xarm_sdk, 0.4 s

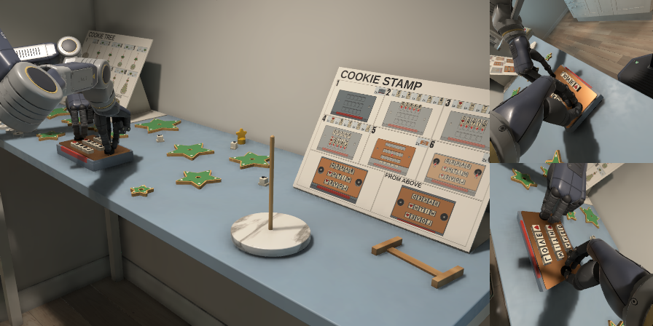R 450 -135 54, -1 0 -100, 74 67 0, 10, tips 15 35 123, 24 59 124, 6 61 124, -10 41 62, -21 40 56. L 447 23 55, 0 0 -100, 29 96 0, 8, tips 22 -35 124, 23 -58 124, 6 -59 125, -10 -42 56, -22 -41 51. Base. Camera -175 -1306 473, 64 68 -34, 73 -69 0
right.set_servo_cartesian([449.7, -135.5, 54.2, -179.9, -0.3, 132.0])
right.set_gripper_position(85)
right.move_thumb(14.5, 35.4, 123.0)
right.move_index(23.5, 59.3, 124.3)
right.move_middle(6.0, 60.6, 124.3)
right.move_ring(-9.8, 40.9, 61.6)
right.move_little(-21.2, 39.8, 55.8)
left.set_servo_cartesian([446.8, 22.6, 54.6, -179.9, 0.1, 163.0])
left.set_gripper_position(73)
left.move_thumb(21.5, -35.2, 123.5)
left.move_index(22.6, -57.8, 124.5)
left.move_middle(5.6, -58.9, 124.7)
left.move_ring(-10.1, -42.4, 56.3)
left.move_little(-21.8, -41.5, 51.2)
base.move(0.0, 0.0, 0.0)

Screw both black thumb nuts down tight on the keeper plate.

right.set_servo_cartesian([449.0, -136.1, 45.9, -179.9, -0.3, 128.0])
right.set_gripper_position(0)
right.move_thumb(16.5, 46.4, 119.0)
right.move_index(23.0, 56.1, 123.3)
right.move_middle(6.0, 55.5, 122.3)
right.move_ring(-9.8, 41.9, 60.2)
right.move_little(-21.1, 40.0, 54.6)
left.set_servo_cartesian([443.9, 24.1, 44.2, -180.2, -0.4, 158.0])
left.set_gripper_position(0)
left.move_thumb(17.9, -57.8, 113.9)
left.move_index(21.4, -48.1, 120.9)
left.move_middle(5.6, -49.1, 119.3)
left.move_ring(-10.6, -41.9, 56.8)
left.move_little(-21.3, -41.0, 51.5)
base.move(-0.1, 0.0, 0.0)
